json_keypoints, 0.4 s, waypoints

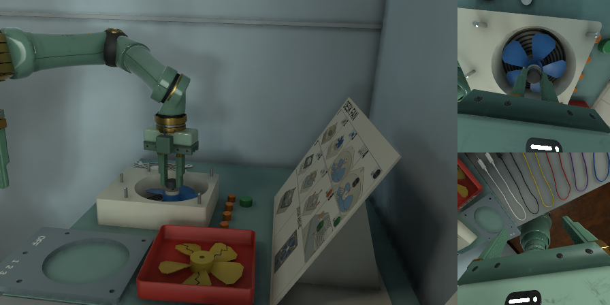R 440 -87 1014, 0 0 -100, 0 -100 0, 110. L 438 398 853, 0 0 -100, 99 10 0, 26. Base. Camera 861 -351 1205, -34 89 -31, 93 37 3
{"right": {"points": [440.5, -86.8, 1133.9, 440.3, -21.8, 1013.9, 440.4, -151.8, 1013.9]}, "left": {"points": [437.2, 397.7, 973.4, 460.7, 400.4, 853.5, 414.6, 395.6, 853.4]}, "base": [0.0, 0.0, 0.000]}

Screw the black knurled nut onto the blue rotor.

{"right": {"points": [440.2, -87.0, 1133.6, 440.1, -22.1, 1013.6, 440.1, -152.1, 1013.6]}, "left": {"points": [438.6, 397.1, 971.5, 446.3, 390.3, 851.5, 431.5, 403.8, 851.4]}, "base": [0.1, -0.4, 0.000]}
